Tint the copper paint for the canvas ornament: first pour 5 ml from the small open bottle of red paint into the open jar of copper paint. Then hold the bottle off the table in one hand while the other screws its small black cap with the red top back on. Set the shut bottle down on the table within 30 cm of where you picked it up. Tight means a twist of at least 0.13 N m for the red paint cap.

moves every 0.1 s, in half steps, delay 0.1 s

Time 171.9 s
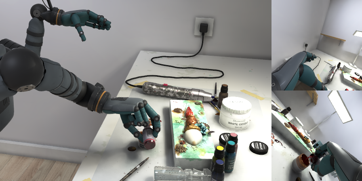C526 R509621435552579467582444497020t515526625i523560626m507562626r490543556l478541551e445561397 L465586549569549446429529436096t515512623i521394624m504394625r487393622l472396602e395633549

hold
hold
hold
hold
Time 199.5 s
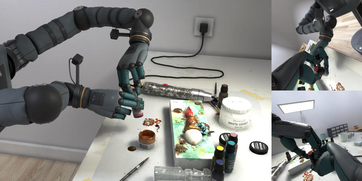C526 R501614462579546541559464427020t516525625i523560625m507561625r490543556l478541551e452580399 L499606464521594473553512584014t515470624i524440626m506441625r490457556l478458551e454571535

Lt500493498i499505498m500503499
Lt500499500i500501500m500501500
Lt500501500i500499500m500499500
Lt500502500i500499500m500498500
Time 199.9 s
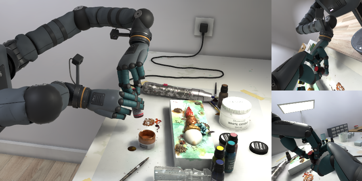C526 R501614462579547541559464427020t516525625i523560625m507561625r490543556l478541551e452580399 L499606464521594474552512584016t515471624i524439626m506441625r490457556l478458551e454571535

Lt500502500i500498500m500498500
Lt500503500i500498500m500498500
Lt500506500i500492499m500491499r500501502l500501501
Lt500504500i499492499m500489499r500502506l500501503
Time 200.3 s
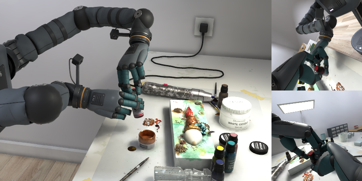C526 R501614462579547541559464427020t516525625i523560625m507561625r490543556l478541551e452580399 L499606464521594474552512584021t515473624i524436626m506438626r490457556l478458551e454571535

Lt500501500i499496499m500490499r500501504
Lm500493500r500503504l501501506
Li500501500m501494501r500502504
Ll501501504
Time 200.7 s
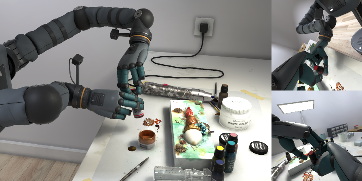C526 R501614461579546541558465427020t516525625i522560625m507561625r490543556l478541551e452580399 L499606465521594474552512584031t515476624i523429625m506430624r490459561l478460555e454571535

L497498496499492502500r500500502
L497500496494474506500m500496502r500500502
L497500496488448514500m500497502l500500501
L499498497484424521500r500499501
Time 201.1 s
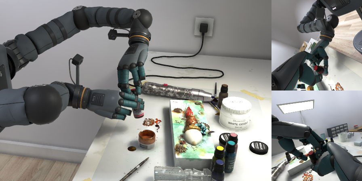C526 R501614461579546541558465427020t516525625i522560625m507561625r490543556l478541551e452580399 L499606465521594474545515588032t515476624i524430625m507428625r490461565l479461559e453571537

L501498498482412522500m498499501r500499501
L499498497482418522500
L499500497484426521500
L499500497486436518500m499499500
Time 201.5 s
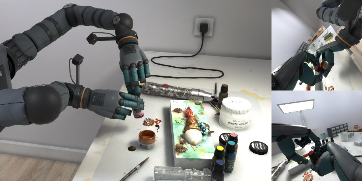C526 R501614461578547541559465427020t516525625i522560625m507561625r490543556l478541551e452580399 L499606465521594474485529594032t515476624i524430625m506428626r490460566l479461560e442571547

L497498496488444514500m499500500
L496498498488450514500m500502500
L496498498488452514500
L498500499491454513500i500498501m501502499
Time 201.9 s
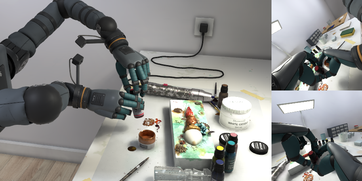C526 R501614461579547541559465427020t516526625i522560625m507561625r490543556l478541551e452580399 L499606464521594474444533576031t515476624i524432625m505428626r490460566l479461560e436563548

L498500499491454513500e485446469
L498500499491454513500i500497501e499476481
L498500499491454513500e513502493
L498500499488446514500i501497500e525508491
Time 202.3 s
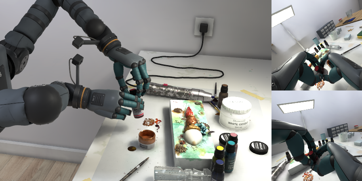C526 R501614461579547541559465427020t516525625i522560625m507561625r490543556l478541551e452580399 L499606465521594474419531549030t515476624i523431626m506430625r490460566l479461560e432553543

L498498499482428520500
L499498497482420522500i500501500
L499498497484432517500e525472448
L498498499489454512500e525494470
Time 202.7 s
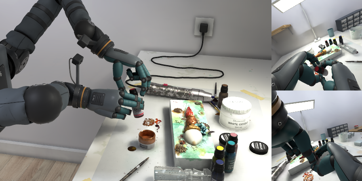C526 R501614462579546541559465427020t516525625i522560625m507561625r490543556l478541551e452580399 L499606465521594474402521501031t515476624i524429626m506430625r490460566l479461560e437549537

L497500501494478506500
L498500499499494502500
L496500498
hold
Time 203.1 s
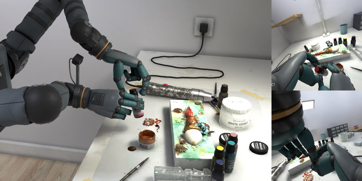C526 R501614462579547541559465427020t516525625i522560625m507561625r490543556l478541551e452580399 L499606465521594474404516479031t515476624i524430626m506430625r490460566l479461560e440548533

hold
hold
hold
hold
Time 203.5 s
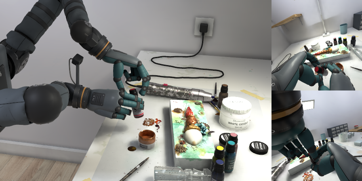C526 R501614462579547541559465427020t516525625i522560625m507561625r490543556l478541551e452580399 L499606465521594474404516479031t515476624i524430626m506430625r490460566l479461560e440548533

L498498499t500497500i500504499m500502500
Lt500495500i500507499m500504500
Lt500495500i500506500m500504500
Lt500495500i500504500m500504500
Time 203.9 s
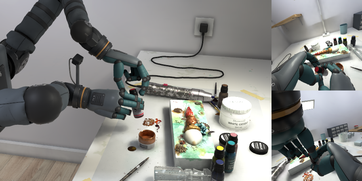C526 R501614462579547541559465427020t516525625i522560625m507561625r490543556l478541551e452580399 L499606465521594474403516479025t515474624i524434625m506432625r490460566l479461560e440548533

Lt500501500i500504500m500504500
Li500505500m500504500
Li499500500m500504500
Li500499500m500504500
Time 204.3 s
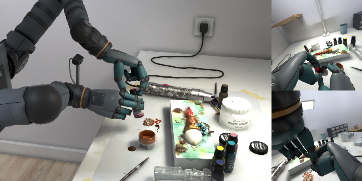C526 R501614461579547541559465427020t516525625i522560625m507561625r490543556l478541551e452580399 L499606465521594474403516479020t515473625i524439626m506437625r490460566l479461560e440548533

Lm500505500
Lm500505500
Lt500498500i500501500m499500500
Lt501490498i499504499m500502499r500500499l500500499
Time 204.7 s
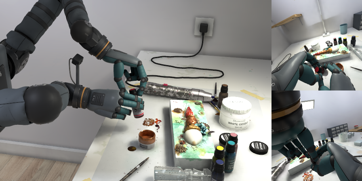C526 R501614461579547541559465427020t516525625i522560625m507561625r490543556l478541551e452580399 L499606465521594474404516479019t515474625i524438626m506442626r490460566l479461560e440548533

Lt501485496i499506498m500504497r500500497l501500497
Lt501487497m500505497
Lt501487496i499507498m499507497r500500497l501500497
Lt501484496i499508498m499508497r500500497
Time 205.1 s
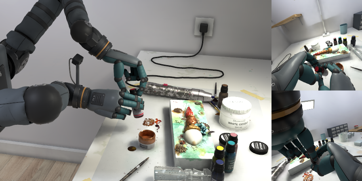C526 R501614462579546541559465427020t516526625i522560625m507561625r490543556l478541551e452580399 L499606465521594474403516479015t515471624i524439625m506442625r490460564l479461557e440548533

Lt502483495i498509497r500500497l500500498
Lt502482495i498509497m500509496r500500497l500500498
Lr500500497l500499498
Ll500499498
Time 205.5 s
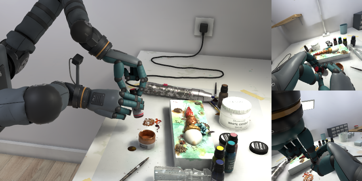C526 R501614462579547541559465427020t516525625i523560625m507561625r490543556l478541551e452580399 L499606465521594474403516479014t515470624i523440625m506442625r490460560l479461555e440548533

hold
Lr500499498l500499498
L498498499501502498500
L498498499505518496500
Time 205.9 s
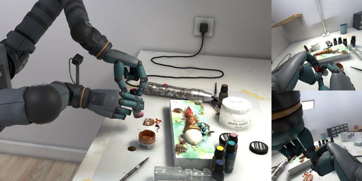C526 R501614461579547541559465427020t516526625i522560625m507561625r490543556l478541551e452580399 L499606465521594474403516479014t515470624i523440625m506442625r490460558l479459552e440548533

L498500499508538489500r499499499l500499499
L498500499514562482500
L496498498518578480500
L496498498515570481500i499510497m500507497r500498500e482532538
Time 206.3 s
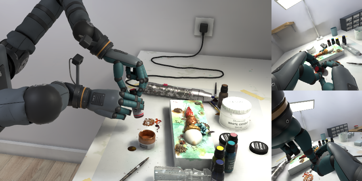C526 R501614461579547541559465427020t516525625i522560625m507561625r490543556l478541551e452580399 L499606465521594474403523508014t516470624i523440625m506443625r490459556l478458551e438553540

L496500498513556484500t500480493i498511496m500508496e483508516
L497500496512550486500t499482495i498510497m500507497e486494504
L499498497510548485500t499483495
L498498499510546485500
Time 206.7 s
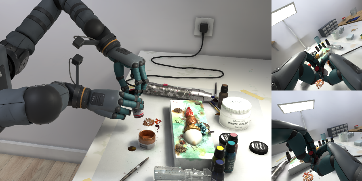C526 R501614462579547541559465427020t516525625i522560625m507561625r490543556l478541551e452580399 L499606464520594474421531552014t516470624i524439625m506443625r490457556l478458551e434556545

L498500499510546485500
L498500499511546488500
L496500498512548486500
L496500498513556484500
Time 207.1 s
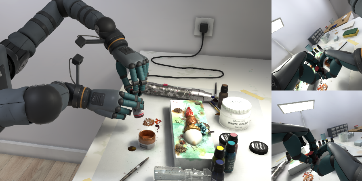C526 R501614462579547541559464427020t516525625i522560625m507561625r490543556l478541551e452580399 L500606464521594474446533578014t516470624i524439626m506443625r490457556l478458551e437565548

L496500500514560482500
L496500500511554483500
L496500498509548487500t499482494i498511496m499508496
L496500498509544487500t499480493i498512495m499510495
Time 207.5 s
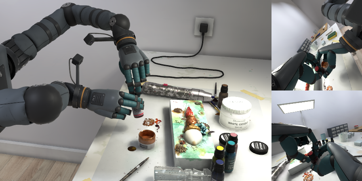C526 R501614462579547541559464427020t516525625i522559625m507561625r490543556l478541551e452580399 L499606464521594474486529595014t516470624i524439626m506442625r490457556l478458551e443571547

L496500498509542487500t499484495i498511496m500508496r500500499
L496500498511542488500
L498500499511542488500
L498500499509542487500t499482494
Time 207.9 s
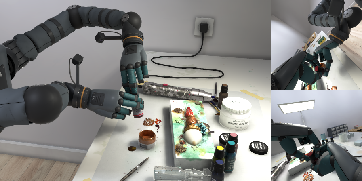C526 R501614462579547540559464427020t516525625i522559625m507561625r490543556l478541551e452580399 L499606464521594474520522595014t515470624i523439625m506442625r490457556l478458551e448572542

L496500498508540489500t499480493i498512496m499509496
L496500500507532490500t498477492i498514495m499510495
L496500500506522494500t498477491i498515494
L498500499504512497500t497477491m500510495
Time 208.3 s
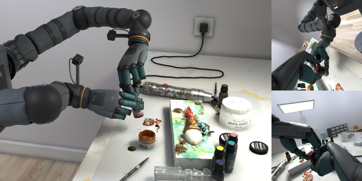C526 R501614461579546540558464427020t517524625i522559625m507560625r490543556l478541551e452580399 L499606464521594473548514587013t517469624i523439626m506443625r490457556l478458551e453571536

hold
hold
hold
hold
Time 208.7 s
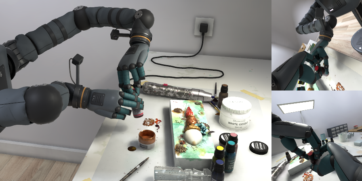C526 R501614462579546540558464427020t517524625i522558625m507560625r490543556l478541551e452580399 L499606464521594474553512584013t517469624i524439625m506443625r490457556l478458551e454571535

Lt496478492
Lt497479493i498514495m500509496
Lt498490497i499507498m500504498
Lt500500499i499500500m499500500
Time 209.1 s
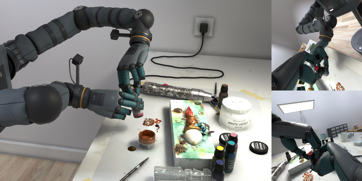C526 R501614462579546540558464427020t517524625i522558625m507560625r490543556l478541551e452580399 L499606464521594474552512584013t517469624i524439625m506443625r490457556l478458551e454571535

Lt500501500i500499500m500499500
Lt499501500i500499500m500498500
Lt499502500i500498500m500498500
Lt499503500i500497500m500497500
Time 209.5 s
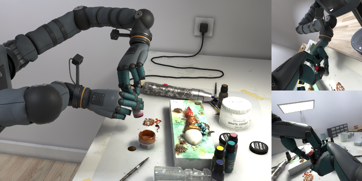C526 R501614462579546541559464427020t517524625i522558625m507560625r490543556l478541551e452580399 L499606464521594474553512584017t518471624i524436626m506442625r490457556l478458551e454571535

Lt499508500i500492499m500486500r500501502l500501501
L496498500t498513500i499487499m501483499r500502506l501502505
Lt498512501i500488500m501476499r500501505l500502504
Lt499507500i500493500m501479499r500501503l501501506
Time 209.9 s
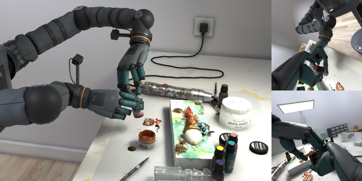C526 R501614461579546540558464427020t517525625i522559625m507560625r490543556l478541551e452580399 L499606465521594474553512584034t517479624i524428625m506432624r490458558l478459552e454571535

Lm500482500r500502504
Ll501501504
Lr500501503l500500502
Lm499490501l500500501
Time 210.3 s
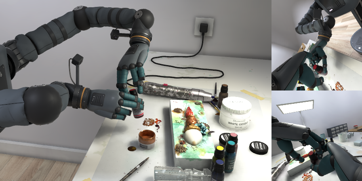C526 R501614461579546541558465427020t517525625i522559625m507560625r490543556l478541551e452580398 L499606465521594474553512584051t516486624i524421625m507419623r490460564l479461559e454571535

L494488494m499491502r500499501
L492476498r500499501
L491464504497492501500m499494501
L490460510494480503500m498497501
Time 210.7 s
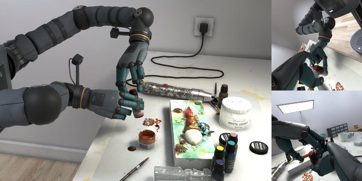C526 R501614461579546541559465427020t517525625i522559625m507560625r490543556l478541551e452580398 L499604465521594474553512584053t516486624i524421625m507415625r490460565l479461560e454570535

L492460516490472506500m499500501
L495464522488468510500m500507500
R501500503502500501500 L498468529488466510500m501508499
R506500510504500502500e503514504 L502472535489466508500m501507499
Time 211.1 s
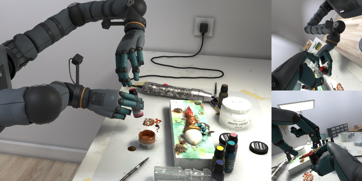C526 R501614462579546541559465427020t517525625i522559625m507560625r490543556l478541551e452580399 L498596469522593472535520591054t516486624i524421625m506414626r490460566l479461560e448570541

R514500525508500506500e505530507 L506474544487466507500
R522504539514500512500e507548517 L511476556486466509500
R527512544518500517500e506554519 L516478568488468510500
R528520542524500519500e503542524 L520480577489468508500
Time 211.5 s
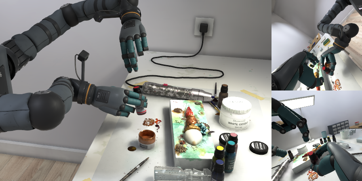C526 R504614467576548544560472425020t517525625i522559625m507560625r490543556l478541551e453586401 L499590479523592468509530595050t516486624i524421625m507420625r490460566l479461560e440572549

R522526532524500519500 L521482579492470507500
R512530520522500518500 L520488574493476505500
R507526508515500510500 L517492554495484504500
R501520503507500504500 L509494534498490504500
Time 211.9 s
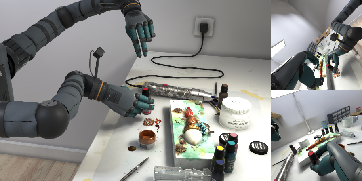C526 R509620475569551552563494422020t517525625i522559625m507560625r490543556l478541551e453594405 L505587496526591467487538592050t516486624i524421625m507420625r490460566l479461560e435576554

R498512499 L503496515
L500498504500498500500
hold
hold
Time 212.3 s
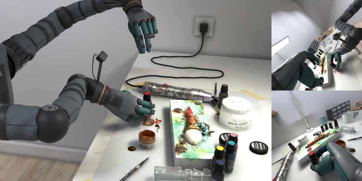C526 R510623476568550553563498422020t517525625i522559625m507560625r490543556l478541551e453596405 L506586501525591467482538590050t516486624i524421625m507420625r490460566l479461560e434576554

hold
hold
hold
hold
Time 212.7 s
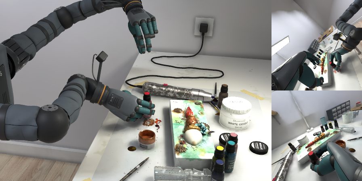C526 R510623476568551553563498422020t517525625i522559625m507560625r490543556l478541551e453596405 L506586501525591467481538590050t516486624i524421625m507420625r490460566l479461560e434576554

hold
hold
hold
hold
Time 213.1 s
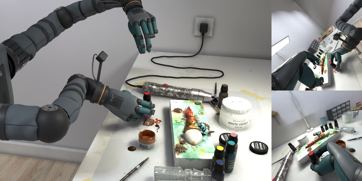C526 R510623476568551553563498422020t517525625i522559625m507560625r490543556l478541551e453596405 L506586501526591467482538590050t516486624i524421625m507420625r490460566l479461560e434576554

hold
L496498498
hold
hold
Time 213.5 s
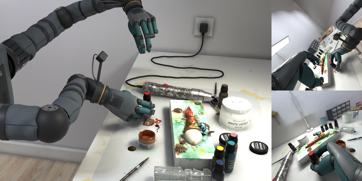C526 R510623476568551553563498422020t517525625i522559625m507560625r490543556l478541551e453596405 L506586501525591467482538590050t516486624i524421625m507420625r490460566l479461560e434576554

R498500499497500501500
R499504497495498502500
R499508497494498503500
R499510497494500503500
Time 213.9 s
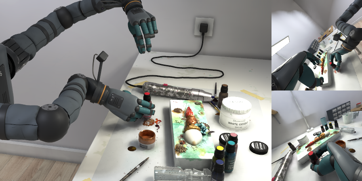C526 R510624476567552553563497423020t517525625i522559625m507560625r490543556l478541551e453595405 L506586501526591467482538590050t516486624i524421625m507420625r490460566l479461560e434576554

R498508499
R498506499
R498506499
hold
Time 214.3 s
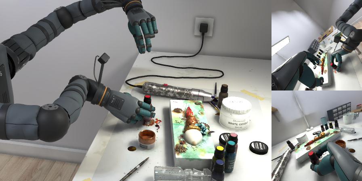C526 R510626476566555551563496423020t517525625i522559625m507560625r490543556l478541551e453596406 L506586501526591467482538590050t516486624i524421625m507420625r490460566l479461560e434576554

hold
hold
hold
hold
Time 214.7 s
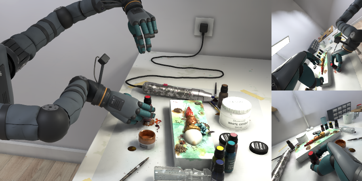C526 R510627476566555551563496423020t517525625i522559625m507560625r490543556l478541551e453596406 L506586501526591467482538590050t516486624i524421625m507420625r490460566l479461560e434576554

hold
Rt501527492i499488496m499488496
Rt500508499i500496499m500496499
Rt500499500i500501500m500501500
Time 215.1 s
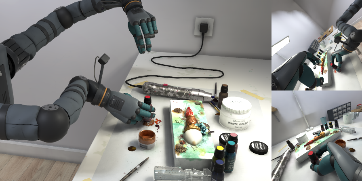C526 R510627476566555551563496423020t517524625i523559625m507560625r490543556l478541551e453596406 L506586501526591467482538590050t516486624i524421625m507420625r490460566l479461560e434576554

Rt500499500i499501500
Rt500499499i499502499m500502499
Rt500499500i499502500m500502500
Rt499496499i500508500m500507500r500499502l500499502
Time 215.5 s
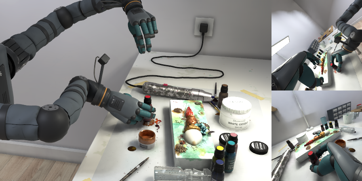C526 R510627476566555551563496423025t518522625i522561625m507562625r490543556l478541551e453596406 L506586501525591467481538590050t516486624i524421625m507420625r490460566l479461560e434576554

Rt498493499i501513500m500512500r500498504
Rt498490499i501516500m499516500r500499503l501498505
Rt498493500i501513500m499512500r500499506l501499503
Rt499497500
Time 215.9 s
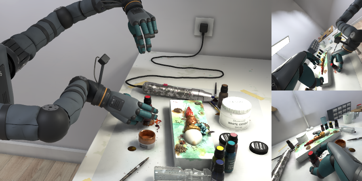C526 R510627476566555551563496423045t516515624i523574625m507575625r490541559l478540554e453596406 L506586501525591467482538590050t516486624i524421625m507420625r490460566l479461560e434576554

Rr500500503l500500502
Rr500500502
Rr500500502l500500502
R496498498l500500502
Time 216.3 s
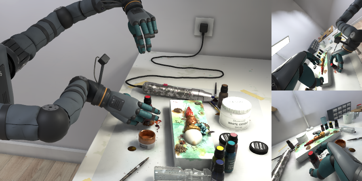C526 R510627476566555551563496423055t515512624i523581625m506581625r490541564l478539557e453596406 L506586501526591467482538590050t516486624i524421625m507420625r490460566l479461560e434576554

R492496494r500500501
R488490489
R479480484l501500501
R473470479
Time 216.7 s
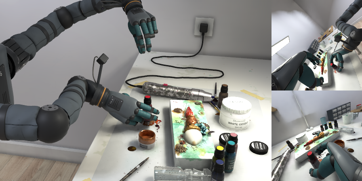C526 R509626475566555551563496423055t515512624i523581625m506581625r490541566l478539559e453596405 L506586501526591467482538590050t516486624i524421625m507420625r490460566l479461560e434576554

R467458473
R461448470e497460471
R460442472e494436477
R462438473e489422478 L496498498
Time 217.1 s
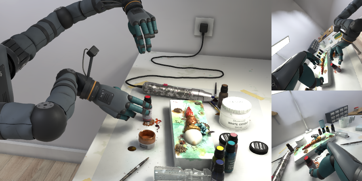C526 R502617469566555551563496423055t515512624i523581625m506581625r490541566l479539560e453590399 L506586501525591467482538590050t516486624i524421625m507420625r490460566l479461560e434576554

R466436475e484420480
R471442478e483438482
R481456485e486458488
R488474489e490472493
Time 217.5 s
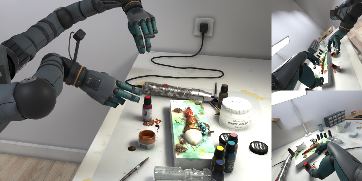C526 R495604464566555551563496423055t515512624i523581625m506581625r490541566l479539560e450574394 L506586501526591467482538590050t516486624i524421625m507420625r490460566l479461560e434576554

R493488496
R496496498
hold
hold
